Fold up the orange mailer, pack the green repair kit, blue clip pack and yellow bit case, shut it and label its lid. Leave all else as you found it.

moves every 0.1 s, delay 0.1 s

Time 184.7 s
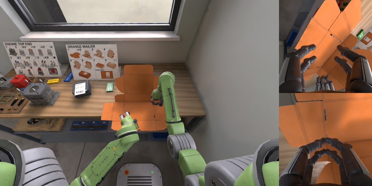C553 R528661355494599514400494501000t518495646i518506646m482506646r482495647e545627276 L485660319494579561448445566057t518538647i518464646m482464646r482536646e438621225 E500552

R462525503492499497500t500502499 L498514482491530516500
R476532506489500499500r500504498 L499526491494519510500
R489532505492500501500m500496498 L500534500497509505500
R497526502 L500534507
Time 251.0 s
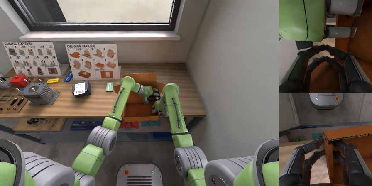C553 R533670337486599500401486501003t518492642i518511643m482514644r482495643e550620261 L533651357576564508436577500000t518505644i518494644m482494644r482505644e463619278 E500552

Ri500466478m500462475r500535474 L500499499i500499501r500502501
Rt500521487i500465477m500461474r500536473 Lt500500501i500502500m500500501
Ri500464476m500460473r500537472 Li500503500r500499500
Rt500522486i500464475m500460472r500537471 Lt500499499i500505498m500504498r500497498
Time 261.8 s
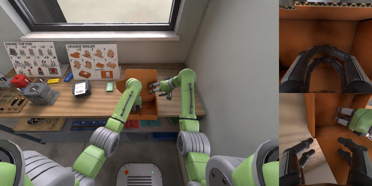C552 R529645366450582527414452484064t518460647i518540647m482543646r482460646e554615276 L493675351501600502400501501000t519505643i518496644m482494644r482503644e466618278 E500552

R504499489495500500500m500499500
R509498479490500500500
R513499476488500500500m500497501
R517500479488500500500
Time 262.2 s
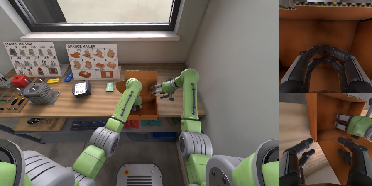C552 R531644359450584520414451488064t518460647i518540647m482543646r482460646e555613274 L493675351501600502400501501000t519505643i518496644m482494644r482503644e466618278 E500552

R521502483488500500500m500497501
R525502487489500500500m500498500
R530502490490500500500
R531502492491500500500
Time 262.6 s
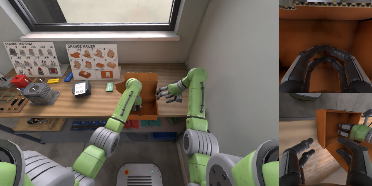C552 R541644352449586507414449497064t518460647i518540647m482540647r482460646e557608274 L493675351501600502400501501000t519505643i518496644m482494644r482503644e466618278 E500552

R520501496494499499500
R507500499497499499500m500501500
hold
hold
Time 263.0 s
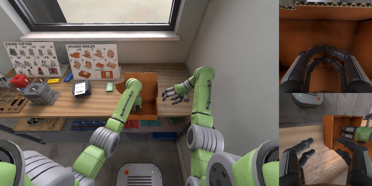C552 R549645350450586500414450500064t518460647i518540647m482540647r482460646e560604277 L493675351501600502400501501000t519505643i518496644m482494644r482503644e466618278 E500552

hold
hold
R498501500
hold
R498500501
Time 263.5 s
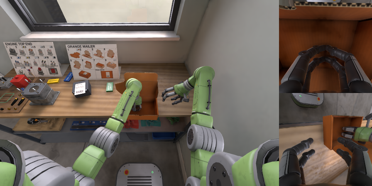C552 R548645350450586500414450500064t518460647i518540647m482540647r482460646e560604277 L493675351501600502400501501000t519505643i518496644m482494644r482503644e466618278 E500552

hold
hold
hold
R495501491500500495500t500494500i500506500m500506500r500494500e494507490 L496491495t500476485i500537473m500537473r500465473
R492501482501501489500t500492500i500508500m500508500r500492500e489512482 L495467495t500498497i500512492m500512492r500490492
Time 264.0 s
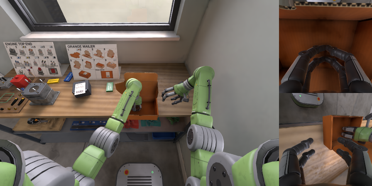C552 R548645350450587500413450500064t518460647i518540647m482540647r482460646e560604277 L493675351501600502400501501000t519505643i518496644m482494644r482503644e466618278 E500552

R488499478501501487500e486511478 L496445497t500525503i500477502m500479502r500524502e499486499
R485498477501500487500r500496500e487508480 L493442495t500530503i500464502m500466502r500536502
R475501484502500486500 L480454496499500496500t500529503
R463503493502500486500 L465469499498500492500r500520501
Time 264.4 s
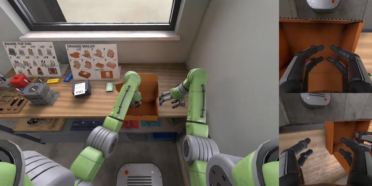C553 R545646341465594502406465500079t518452647i518547647m482547647r482453647e555609266 L491658348501600502400501501028t519525646i518480646m482479646r482520645e466612276 E500552

R452507500502501486500 L451483501498500489500
R446506505503501486500 L443489504499500489500
R445507505504500486500 L441491507499500491500
R450510504503500488500 L443491510499500493500
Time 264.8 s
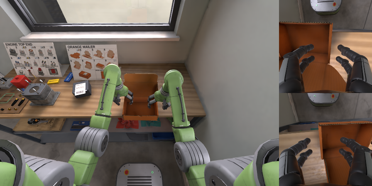C553 R524649341489599507401489500079t518452647i518548647m482548647r482452647e545613266 L470648349517599500401517500063t519540647i518461646m482460646r482540646e454608275 E500552

R468524506500501492500 L446490512500500495500
R486539509496500497500 L449491515500500497500
R498549511494500500500 L461493525500500496500
R503550511494500501500e498518515 L475495536500500495500e482482537
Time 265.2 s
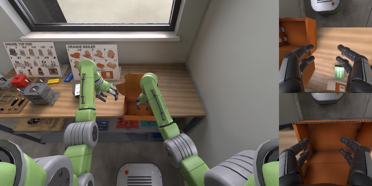C553 R512659344500600506400500500079t518452647i518548647m482548647r482452647e541616271 L450645354524597499403524501063t519540647i518460646m482460646r482540646e447604281 E500552

R504537507 L488498546500500495500
R505522503 L498499550501500495500
R504514501 L511497537502499496500
R504513500500500500500 L522498518502499498500
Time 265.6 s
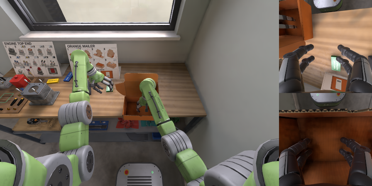C553 R513673346500600500400500500079t518452647i518548647m482548647r482452647e540620274 L443643372533595497405533501063t519540647i518460646m482460646r482540646e440595298 E500552

R503510498 L532499503
L534501495501500498500
L523504479500500490500
L510505463500499483500
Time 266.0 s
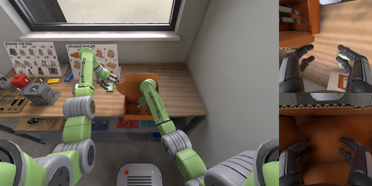C552 R513675349500600501400500500080t518452647i518548646m482548647r482452646e540621276 L454643377535594499406535501063t519540647i518460646m482460646r482540646e444595302 E500552

Rm500499500 L504505460500500487500
Rr500499501 L504504466
L508505473
Ri500500501 L511505479i500498500
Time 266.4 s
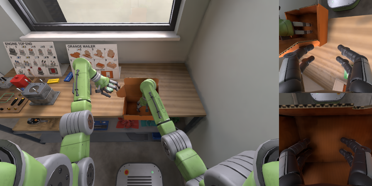C552 R513675349500600501400500500080t518452647i518548646m482548646r482452646e540621276 L457644362550587500413550500063t519540647i518461646m482460646r482540646e444601287 E500552

L512504485
Rr500500502e501502499 L512503489i500497501e505508490
L511502488502500499500
Rt501500500 L511502486505500499500
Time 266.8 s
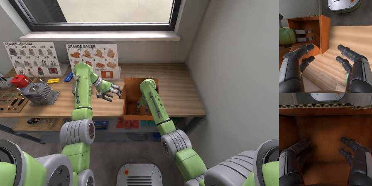C552 R513675349500600501400500500080t518452647i518548646m482548646r482452646e540620277 L461646355550587500413550501063t519540647i518461646m482460646r482540646e446603281 E500552

Ri500500502 L515499492508500500500i500498500
Rt500500499 L520497500509501500500i500499500
Rt499500500 L523496509509501500500i500501499
L523496515509500500500m500496500
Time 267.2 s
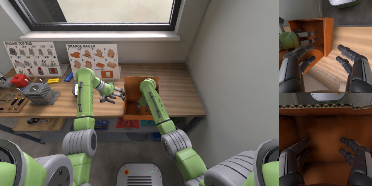C552 R513674349500600501400500500080t519452646i518548647m482548646r482452647e540620277 L468645353551586510414550507065t519540647i518459647m482463646r482540646e449609272 E500552

Ri500500501 L521497520510500500500i500501500m500495501
L518500522510500500500m500494501
Rr500499500 L515502523509500500500m500493501
L511502522507500500500
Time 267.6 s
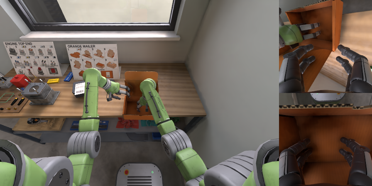C552 R513674349500600501400500500080t518452647i518548647m482548646r482452647e540620277 L475645360550584520414549513064t519540647i518460647m482462647r482540646e451612273 E500552

L507501514504500500500m500495500
hold
hold
Ri500500501 L501500500
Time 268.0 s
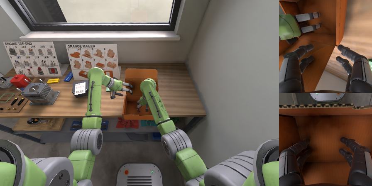C552 R513674349499600501400499500080t518452647i518548647m482548646r482452646e540620277 L478645366551582525414548516064t519540647i518460647m482458647r482540646e451613276 E500552

Ri500500501 Lm500499500
Ri500501500 L500500499
Ri500500499 L496499489496500500500m500501500
Ri500499500r500498501 L491498478491500500500e497495494
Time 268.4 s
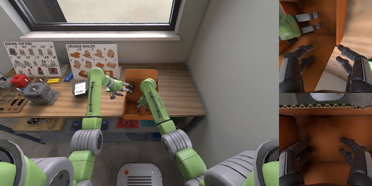C552 R513674349500600501400500500081t518452647i518549646m482548646r482453646e540620277 L478645364551583524414548515064t519540647i518460647m482457647r482540646e451613275 E500552

Ri500499500 L485498475488499500500e496494498
Ri500499501e501507499 L482499479488500500500m500502500e495490500
L479501484488500501500m500502500
R501509498500500500500 L476502487489500501500m500502500
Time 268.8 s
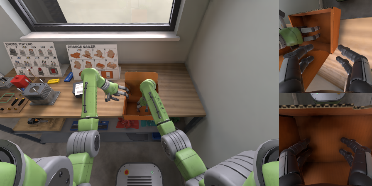C552 R513675349500600501400500500080t518452647i518548646m482547646r482452646e540621277 L471645355551585512414550508064t519540647i518460647m482459647r482540646e450612274 E500552

R495503503507500500500m500501500 L470501490490500500500
R488497509514500500500 L468501492490501500500
R485492513517500499500r500501500 L478500495
R485488515517500499500i500502501
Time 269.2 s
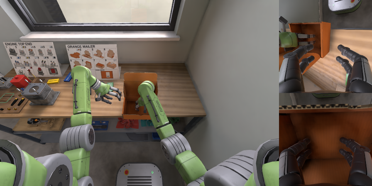C553 R509674351500599514400500500079t518452647i518547647m482548646r482450647e539624273 L459646350551586500414551501064t519540647i518460647m482460647r482540646e445606276 E500552

R489489516512500500500i500501500
R494494518
R498498521
R501500522
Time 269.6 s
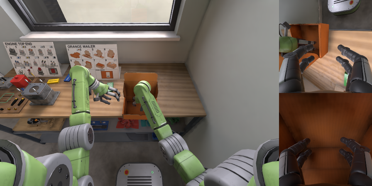C553 R505671360500596527400500500080t518452647i518548647m482548646r482451647e538625273 L458646350550586499414550501064t519540647i518460647m482460647r482540646e445605276 E500552

R501500522501500500500
R501499522 L500500499
R501499521
R501499519
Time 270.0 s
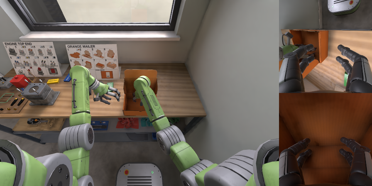C553 R505671369500596527400500500080t518452647i518548647m482548646r482451647e535622281 L458646350550586499414550501064t519540647i518460647m482460647r482540646e445605276 E500552

R501499512
hold
hold
hold
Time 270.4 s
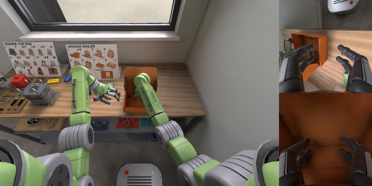C553 R505671374500596527400500500080t518452647i518548647m482548646r482451647e534620285 L458646349550586499414550501064t519540647i518460647m482460647r482540646e445605276 E500552

hold
hold
R501499498
R502499497 L502499499
L502499499
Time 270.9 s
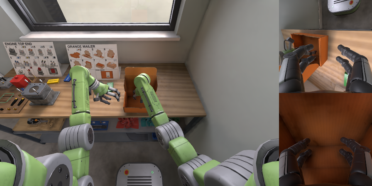C553 R505671373500596528400500500080t518452647i518548647m482548646r482451647e534620285 L458646350550586499414550501064t519540647i518460647m482460647r482540646e445605276 E500552

hold
hold
R500488479
R499475461499500500500
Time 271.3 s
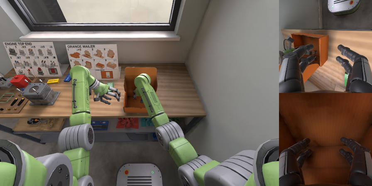C553 R505671373500596528400500500080t518452647i518548647m482548646r482451647e535620285 L459646350550586499414550501064t519540647i518460647m482460647r482540646e445605276 E500552

R499463461496500500500
R501455469494500500500
R511459476494500500500
R523469479495500499500
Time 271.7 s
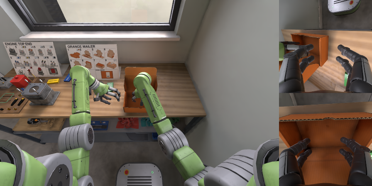C553 R505656359500597524400500500080t518452647i518548647m482548646r482451647e536618277 L458646350550586499414550501064t519540647i518460647m482460647r482540646e445605276 E500552

R537479480498500498500
R548486481
R553492486498501499500
R554495493496501499500
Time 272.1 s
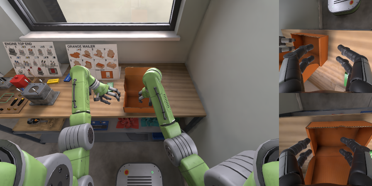C553 R519646350501598522400501500080t518452647i518548647m482548646r482451647e543615269 L459646350551586499414551501064t519540647i518460647m482460647r482540646e445605276 E500552

R555500502494500499500
R555503509492500500500e514494517
R555506511492500500500e515495521
R555508510494500500500e516496519
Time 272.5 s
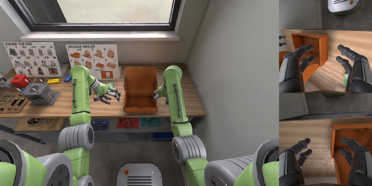C553 R545646352501599512400501500080t518452647i518548647m482548646r482451647e551613274 L458646350550586499414550501064t519540647i518460647m482460647r482540646e445605276 E500552

R555509508495500500500e517498517
R554509507496501500500e518501518 Le500499501
R554510506497501499500
R554511506497500499500
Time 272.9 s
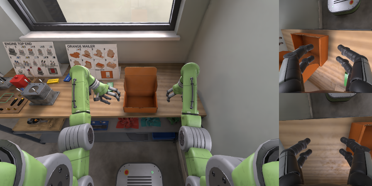C553 R568650356500600504400500500080t518452647i518548647m482548646r482451647e559612281 L458645350550586500414550501064t519540647i518460647m482460647r482540646e445604276 E500552

R554512506497500500500
R550511506498500500500
R531506503
R510502500
